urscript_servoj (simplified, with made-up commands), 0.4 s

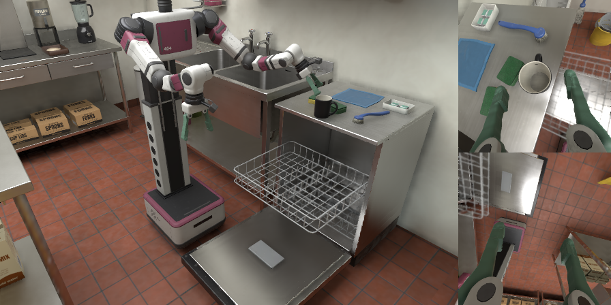R joints 53 7 63 12 -114 13, 562 -212 981, 0 0 -100, 0 -100 0, 100. L joints 32 31 75 8 -75 32, 590 476 992, 53 35 -77, 52 -85 -3, 100. Torso joints 834. Camera 1453 -785 1507, -67 54 -51, 64 77 -2
right: servoj([0.9228, 0.1142, 1.1032, 0.2010, -1.9826, 0.2302])
right: rq_move(0)
left: servoj([0.5647, 0.5435, 1.3081, 0.1394, -1.3134, 0.5550])
left: rq_move(0)
set_torso([0.834])

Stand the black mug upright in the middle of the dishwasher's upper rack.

left: servoj([0.5773, 0.5421, 1.2966, 0.1710, -1.3850, 0.6130])
